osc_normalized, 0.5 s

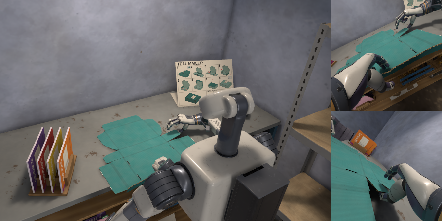R 669 -243 879, 27 63 -73, 28 67 68, 48, tips 15 15 124, 24 78 125, 6 79 125, -10 41 66, -22 39 59. L 411 -39 862, 13 -32 -94, -98 7 -16, 49, tips 15 -15 124, 24 -78 125, 6 -79 125, -10 -41 66, -22 -39 59. Base. Camera -474 625 1923, 69 -49 -54, -53 -84 8

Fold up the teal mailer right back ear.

[0.000, 0.000, 0.000, 0.000, 0.000, 0.000, -0.01, 0.000, 0.000, 0.000, 0.000, 0.000, 0.000, 0.000, 0.000, 0.000, 0.000, 0.000, 0.000, 0.000, 0.000, 0.000, -0.043, -0.001, 0.241, 0.000, 0.000, 0.000, -0.03, 0.000, 0.000, 0.000, 0.000, 0.000, 0.000, 0.000, 0.000, 0.000, 0.000, 0.000, 0.000, 0.005, 0.000, 0.006, 0.000, 0.000, 0.000]
